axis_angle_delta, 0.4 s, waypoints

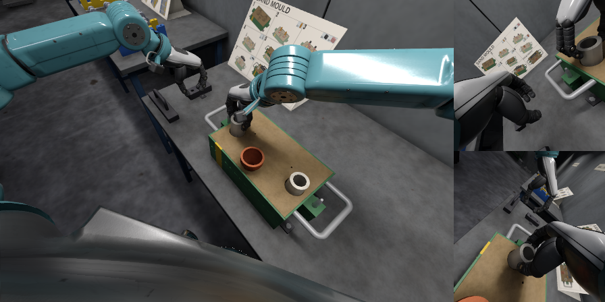R 464 93 156, 0 1 -100, 71 71 0, 37, tips 15 22 124, 24 74 125, 6 73 125. L 535 259 168, 0 -2 -100, -84 55 -1, 29, tips 15 -24 124, 24 -69 125, 6 -69 125. Base. Camera 126 21 525, 52 17 -84, 30 -95 0

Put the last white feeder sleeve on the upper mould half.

right position: 0.0 0.0 -1.1; gripper: 2.2; thumb: 0.1 1.8 -0.4; index: -0.1 -1.1 -0.2; middle: 0.0 -0.9 -0.2
left position: 0.0 0.0 0.0; gripper: 2.9; thumb: 0.0 0.0 0.0; index: 0.0 0.1 0.0; middle: 0.0 -0.1 0.0
base: 0.0 0.0 0.0
